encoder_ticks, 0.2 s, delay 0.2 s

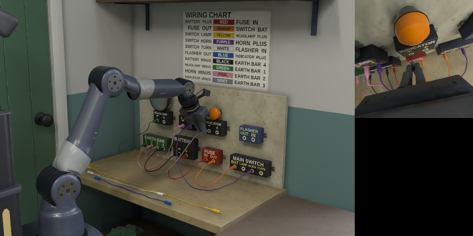R joints 9 36 59 6 53 -10, 698 -79 975, 55 0 -84, -1 -100 0, 11. Torso joints 350. Base. Camera -749 -1180 1432, 74 63 -22, 65 -76 0
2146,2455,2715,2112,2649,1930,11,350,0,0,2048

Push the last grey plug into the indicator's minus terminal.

2146,2492,2657,2115,2668,1932,0,350,0,0,2048
